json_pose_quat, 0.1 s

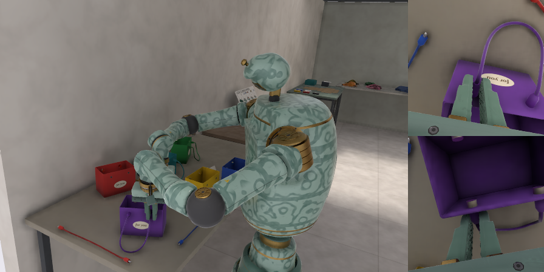R 474 22 98, 1 17 -99, 100 -4 0, 10. L 482 147 99, -2 -15 -99, 100 -7 -1, 11. Base. Camera 367 1050 688, -5 -95 -31, -100 3 6
{"right": {"position": [0.474, 0.022, 0.098], "rotation": [0.058, -0.720, -0.689, -0.063], "gripper": 0.010}, "left": {"position": [0.482, 0.147, 0.099], "rotation": [0.050, 0.730, 0.679, -0.058], "gripper": 0.011}, "base": [0.000, 0.000, 0.000]}

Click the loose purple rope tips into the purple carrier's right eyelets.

{"right": {"position": [0.474, 0.019, 0.098], "rotation": [0.056, -0.720, -0.689, -0.059], "gripper": 0.000}, "left": {"position": [0.483, 0.149, 0.099], "rotation": [0.047, 0.730, 0.680, -0.055], "gripper": 0.000}}
